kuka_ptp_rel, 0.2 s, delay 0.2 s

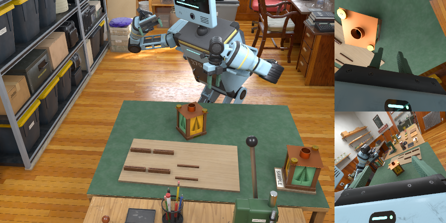R joints 94 51 -13 134 -88 59 41, 405 -139 415, 48 87 -7, 81 -47 -35, 110. L joints 144 67 -82 110 -69 114 -56, 414 362 249, 1 0 -100, -97 23 -1, 38. Torso joints 379. Base. Camera 1524 1306 1028, -54 -64 -54, -75 66 -2

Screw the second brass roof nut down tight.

R: PTP_REL {A1 -0.33, A2 0.05, A3 0.07, A4 0.05, A5 -0.01, A6 -0.10, A7 -0.14}
L: PTP_REL {A1 2.62, A2 0.29, A3 -2.00, A4 0.83, A5 1.58, A6 -0.48, A7 2.21}
SET_torso({t1 0.9})
